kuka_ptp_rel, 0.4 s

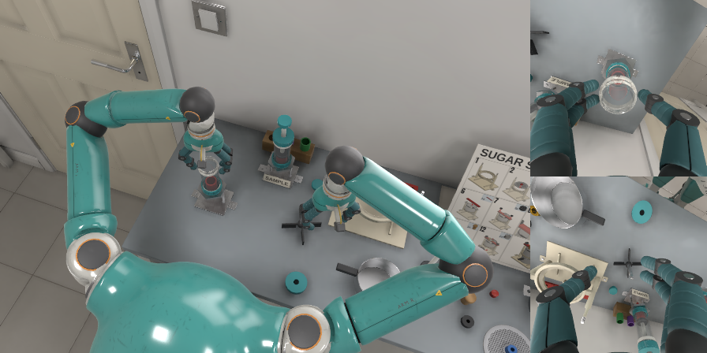R joints 122 81 -51 125 124 -107 -36, 360 -200 1046, 0 1 -100, -43 90 1, 61, tips 0 -40 145, 12 39 146, -12 39 147. L joints 120 61 -51 113 -67 111 -166, 412 121 1030, 0 1 -100, -31 95 0, 54, tips 0 36 145, 12 -35 146, -12 -35 146. Torso joints 371. Base. Camera -115 -205 1977, 49 16 -86, 33 -94 1

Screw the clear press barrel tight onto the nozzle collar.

R: PTP_REL {A1 0.23, A2 -0.08, A3 0.07, A4 -0.16, A5 0.11, A6 -0.19, A7 0.06}
L: PTP_REL {A1 7.78, A2 3.34, A3 -10.47, A4 0.04, A5 3.15, A6 -6.16, A7 44.99}
L: GRIP(55.0)
L: SET_middle({middle_x 0.0, middle_y -1.4, middle_z 0.9})
SET_torso({t1 -1.2})
